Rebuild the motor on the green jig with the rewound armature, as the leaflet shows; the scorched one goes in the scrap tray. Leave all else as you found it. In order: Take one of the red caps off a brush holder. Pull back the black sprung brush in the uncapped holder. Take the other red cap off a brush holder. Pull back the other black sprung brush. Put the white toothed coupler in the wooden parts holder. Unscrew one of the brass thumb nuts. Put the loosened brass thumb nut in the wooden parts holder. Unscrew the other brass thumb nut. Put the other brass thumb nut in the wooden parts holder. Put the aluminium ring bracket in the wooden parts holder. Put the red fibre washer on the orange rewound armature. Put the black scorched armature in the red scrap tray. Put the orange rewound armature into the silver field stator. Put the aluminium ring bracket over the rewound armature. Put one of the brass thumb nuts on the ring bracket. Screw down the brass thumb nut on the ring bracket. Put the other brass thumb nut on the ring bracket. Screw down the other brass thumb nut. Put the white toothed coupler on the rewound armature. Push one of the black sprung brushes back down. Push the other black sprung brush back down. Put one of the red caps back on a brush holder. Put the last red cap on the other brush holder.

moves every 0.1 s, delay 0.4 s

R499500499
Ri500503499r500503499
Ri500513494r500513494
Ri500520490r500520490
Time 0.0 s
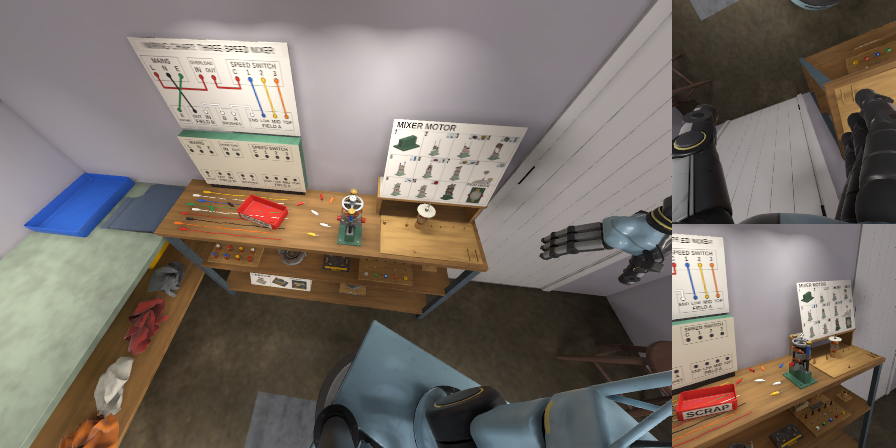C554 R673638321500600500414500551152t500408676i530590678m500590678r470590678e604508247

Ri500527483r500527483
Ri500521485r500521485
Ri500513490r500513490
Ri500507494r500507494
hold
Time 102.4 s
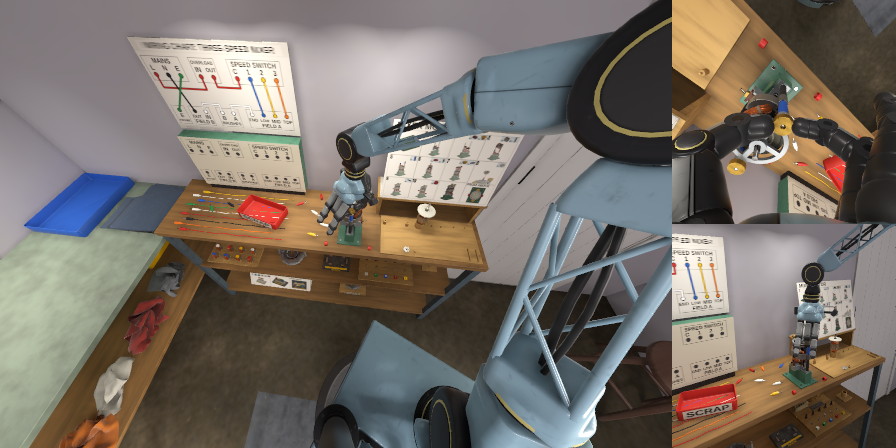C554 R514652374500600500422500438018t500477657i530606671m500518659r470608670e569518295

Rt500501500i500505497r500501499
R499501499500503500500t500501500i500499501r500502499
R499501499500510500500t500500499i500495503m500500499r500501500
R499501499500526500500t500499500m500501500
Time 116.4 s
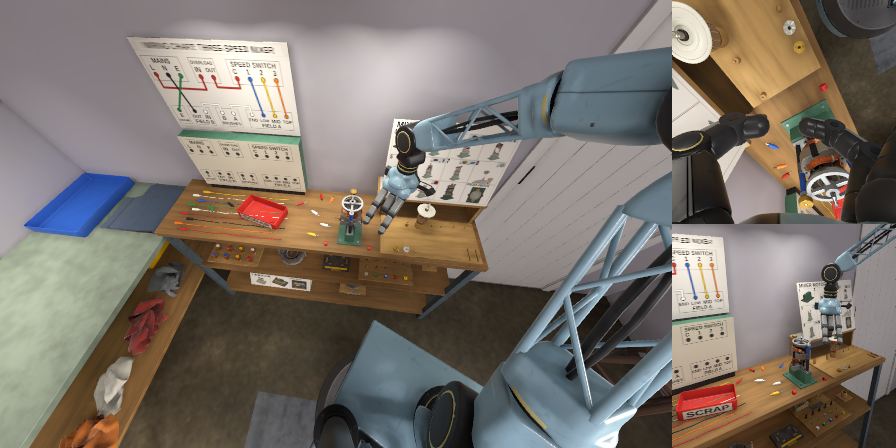C554 R552651382500600500431500428031t500472658i530624657m500526660r470624657e589519291

R480497508500531499500
R479499508501531500500
R479499508500530500500
R479500508500530500500
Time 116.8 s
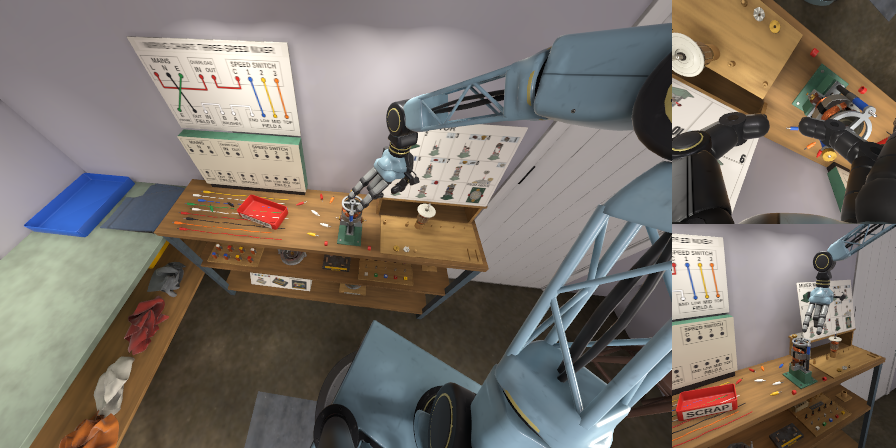C554 R544642387500600499407499464031t500472658i530624657m500526660r470625657e581517290

R478501508500530500500
R478500508500530500500
R478500508500530500500
R478500508501531499500
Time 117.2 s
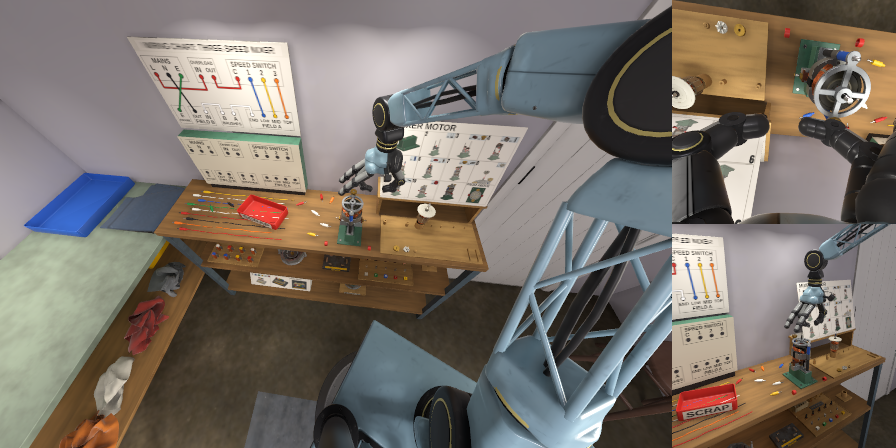C554 R535641391500600499400500509031t500472658i530624657m500526660r470625657e573518293

R479500507501531499500
R481501507501529500500
R483507506500525500500
R485513505500520500500
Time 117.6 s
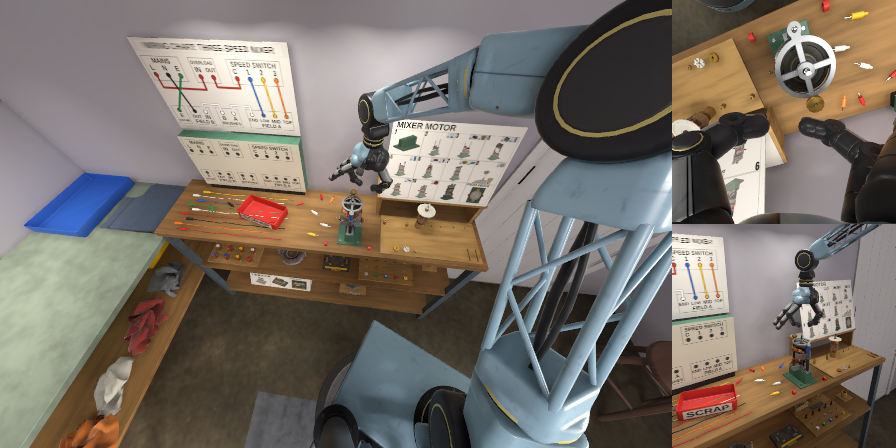C554 R526641395500600499415500552031t500472658i530624657m500526660r470625657e565519297

R490520503501511500500
R496523501
R500521498
R500516498
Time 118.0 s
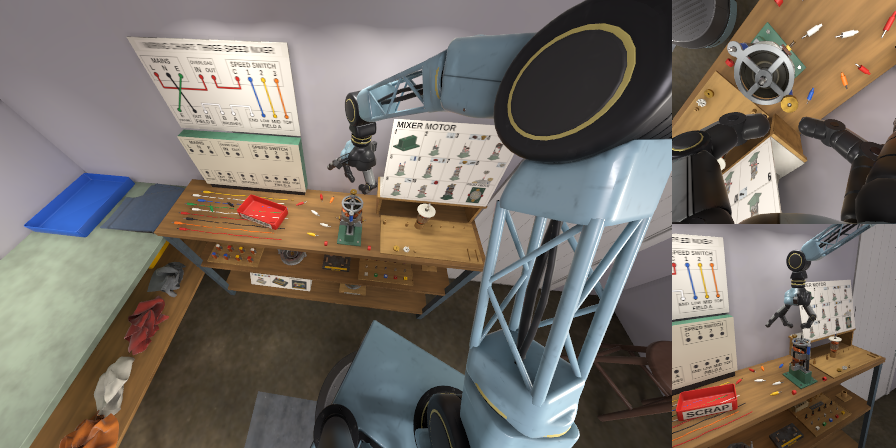C554 R518643398500600499443501582031t500472658i530624657m500526660r470625657e558521300

R500508498
hold
hold
R499500499
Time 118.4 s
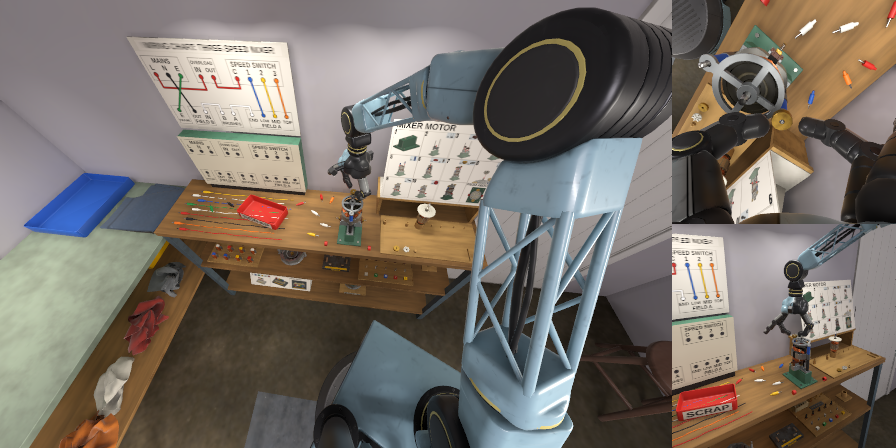C554 R517652398500600500448500585031t500472658i530624657m500526660r470625657e555524304

Rt500503500m500498500
Rt500506500m500495500
Rm500495500
Rt500499500m500495500
Rm500495499
Rt500500499m500498499r500500501
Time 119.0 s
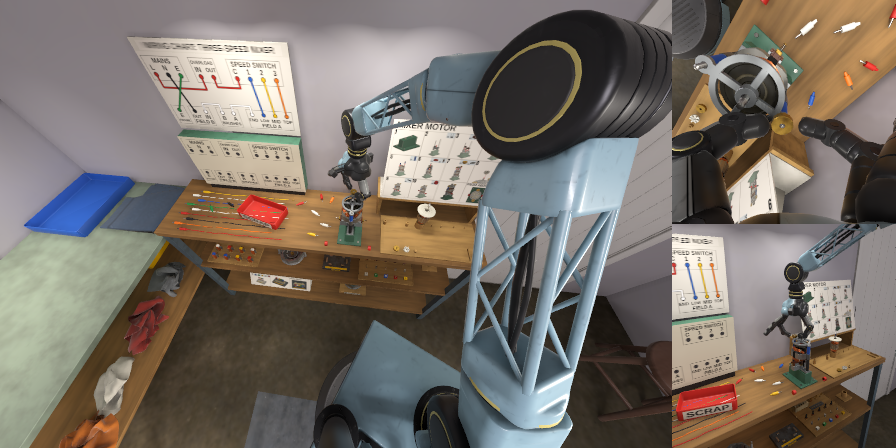C554 R517653399500600500448500585030t500472658i530624657m500526660r470625657e555525305

Rt500503498i500497503m500496498r500497503
Rt500506497i500493506m500493496r500493506
Rt500506497i500493506m500492496r500493506
R500500499500498500500t500507497i500492506m500491496r500492506
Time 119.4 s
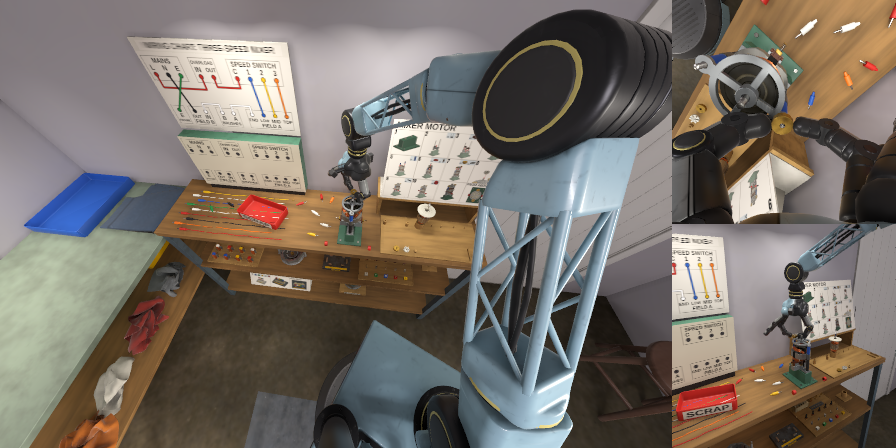C554 R517653399500600500448500585023t500474658i530624657m500520660r470625657e555525305

R500500499500496500500i500492506r500492506
R500500499500493500500t500506498i500492506r500492506
R499500499500488500500i500492505r500492505
R499500499500475500500t500506498i500492505r500492505
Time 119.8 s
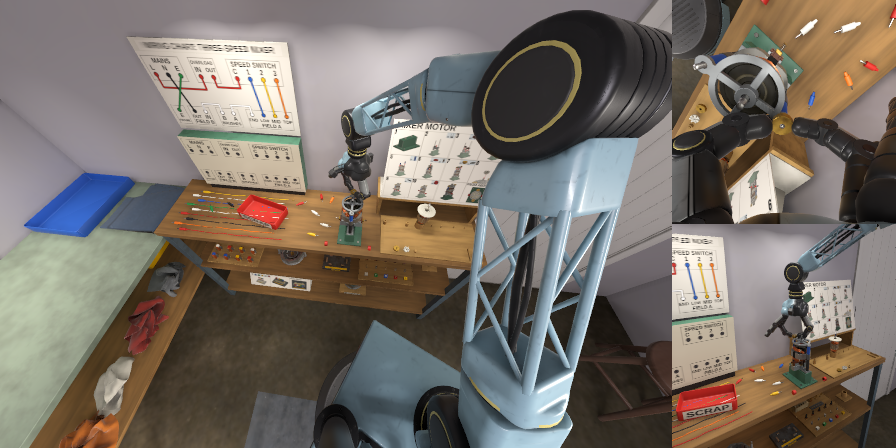C554 R517653398500600500447500585020t500476657i530618663m500518659r470618662e555525305

R499500498500462500500i500492505r500492505
R500500498500455500500i500492504r500492505
R500501499500453500500
R499501499500453500500
